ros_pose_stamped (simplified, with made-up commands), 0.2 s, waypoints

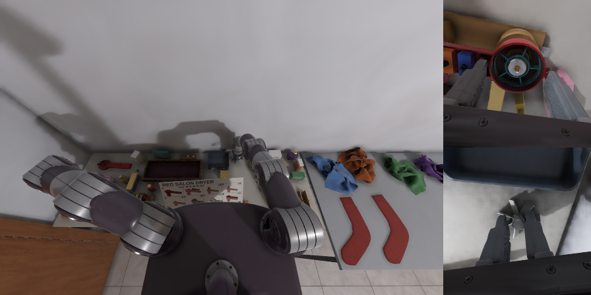R 548 -104 785, 0 0 -100, 96 26 0, 23. L 249 610 904, -1 0 -100, 0 100 0, 78. Base. Head 0 56. Camera 14 3 1738, 56 0 -83, 0 -100 0
right_pose: {position: {x: 0.5476, y: -0.1036, z: 0.7850}, orientation: {x: 0.607, y: 0.795, z: 0.000, w: 0.003}}
right_gripper: {position: 0.0232}
left_pose: {position: {x: 0.2491, y: 0.6102, z: 0.9044}, orientation: {x: -0.001, y: -1.000, z: -0.002, w: 0.004}}
left_gripper: {position: 0.0781}
base: {forward: 0.0000, left: 0.0000, turn_left: 0.000}
head: {pan: -0.001, tilt: 0.978}

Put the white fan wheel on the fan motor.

right_pose: {position: {x: 0.5478, y: -0.1035, z: 0.7857}, orientation: {x: 0.610, y: 0.793, z: 0.004, w: 0.007}}
right_gripper: {position: 0.0102}
left_pose: {position: {x: 0.2492, y: 0.6101, z: 0.9044}, orientation: {x: -0.001, y: -1.000, z: -0.002, w: 0.004}}
base: {forward: 0.0003, left: -0.0001, turn_left: 0.000}
head: {pan: -0.005, tilt: 0.976}
